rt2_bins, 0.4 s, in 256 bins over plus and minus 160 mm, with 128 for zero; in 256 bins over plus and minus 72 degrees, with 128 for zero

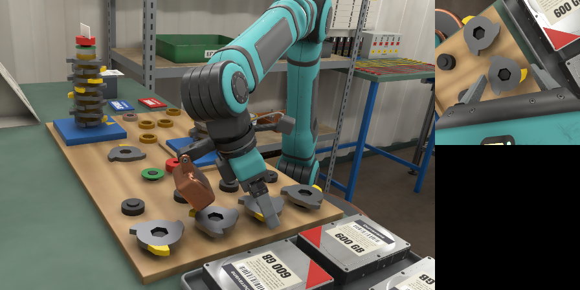R 517 568 900, -45 6 -89, 15 99 0, 94. Camera 833 1107 1255, -35 -86 -38, -93 35 8

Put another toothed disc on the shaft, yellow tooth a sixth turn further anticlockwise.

0 128 128 129 128 128 128 102
